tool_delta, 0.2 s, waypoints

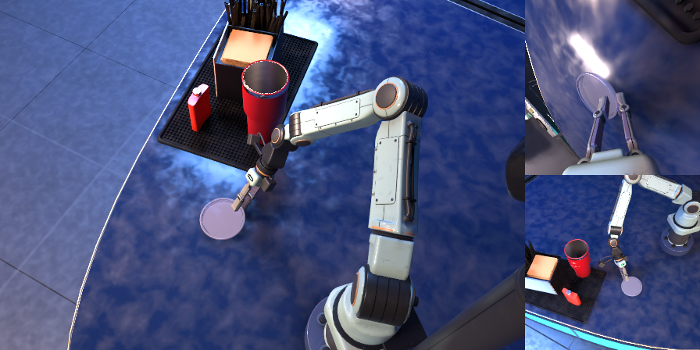R -25 949 509, -45 85 -27, 72 52 45, 12. Camera 2028, 2 85 52, 100 -2 0

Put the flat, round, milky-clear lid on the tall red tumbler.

R500478473514501500488
